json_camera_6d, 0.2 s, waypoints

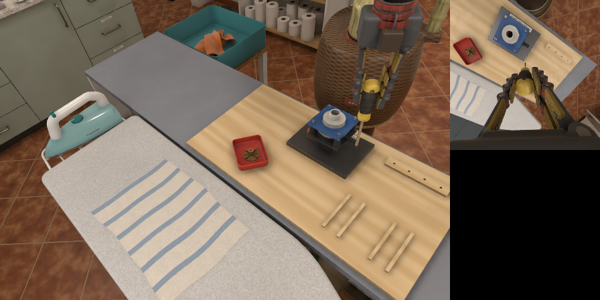R 300 -116 664, 12 65 75, 97 6 -22, 31. Camera 747, -12 -65 -75
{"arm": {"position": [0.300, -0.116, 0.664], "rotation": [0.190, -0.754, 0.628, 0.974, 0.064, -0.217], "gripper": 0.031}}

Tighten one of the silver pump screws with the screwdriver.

{"arm": {"position": [0.289, -0.141, 0.649], "rotation": [-0.675, -0.498, 0.544, 0.728, -0.569, 0.382], "gripper": 0.022}}
